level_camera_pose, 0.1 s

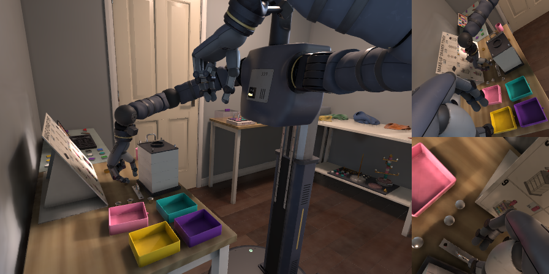R -262 361 754, 40 88 24, -75 47 -47, 18, tips 15 30 124, 24 63 125, 6 64 125, -10 40 67, -21 39 60. L 27 40 487, 0 100 0, 71 0 -71, 26, tips 15 -26 124, 24 -67 125, 6 -67 125, -10 -40 66, -21 -39 60. Base. Camera 437, 1 26 97, 100 -3 0
R434590439540588524425547453018t500500500i500500500m500500500r500500500l500500500 L507510372500600500571500429026t500500500i500500500m500500500r500500500l500500500 B500500500

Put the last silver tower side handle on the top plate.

R436595441540588525425547453019r500500499 Lm500499500
